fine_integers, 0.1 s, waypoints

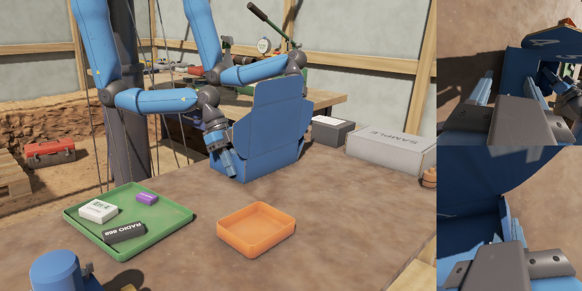R 534 -84 26, 53 -8 -84, -14 -99 0, 13. L 541 205 118, 29 -55 -79, -12 -84 54, 64. Base. Camera 1081 -767 440, -62 70 -36, 75 66 0
53375,-8447,2581,29703,-2036,8633,1301,54073,20476,11766,25271,-439,4173,6363,0,0,0

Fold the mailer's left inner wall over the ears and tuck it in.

53502,-8590,1781,29679,-2087,8785,349,53630,15220,9232,24543,393,6695,6362,23,22,5
